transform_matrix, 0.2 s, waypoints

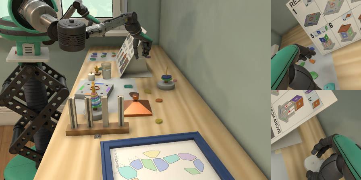R 514 -235 958, -1 0 -100, 90 44 0, 39, tips 15 19 124, 24 72 126, 6 72 125, -10 42 59, -22 40 53. L 377 268 990, -5 0 -100, -100 0 5, 96, tips 15 12 123, 21 -106 124, 4 -106 125, -13 -107 122, -28 -104 102. Base. Camera 80 -1322 1268, 32 86 -40, 94 -35 0
right matrix: -0.438 0.899 -0.006 0.514 0.899 0.438 0.003 -0.235 0.005 -0.004 -1.000 0.958; gripper: 0.039; thumb: 0.015 0.019 0.124; index: 0.024 0.072 0.126; middle: 0.006 0.072 0.125; ring: -0.010 0.042 0.059; little: -0.022 0.040 0.053
left matrix: -0.001 -0.999 -0.048 0.377 -1.000 0.001 0.002 0.268 -0.001 0.048 -0.999 0.990; gripper: 0.096; thumb: 0.015 0.012 0.123; index: 0.021 -0.106 0.124; middle: 0.004 -0.106 0.125; ring: -0.013 -0.107 0.122; little: -0.028 -0.104 0.102
base: 0.000 0.000 0.000

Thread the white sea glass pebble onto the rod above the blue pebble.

right matrix: -0.436 0.900 -0.001 0.549 0.900 0.436 0.001 -0.278 0.002 -0.001 -1.000 0.959; gripper: 0.024; thumb: 0.015 0.025 0.123; index: 0.024 0.069 0.125; middle: 0.006 0.069 0.125; ring: -0.010 0.041 0.059; little: -0.021 0.040 0.053
left matrix: -0.001 -0.999 -0.049 0.377 -1.000 0.001 0.002 0.268 -0.002 0.049 -0.999 0.990
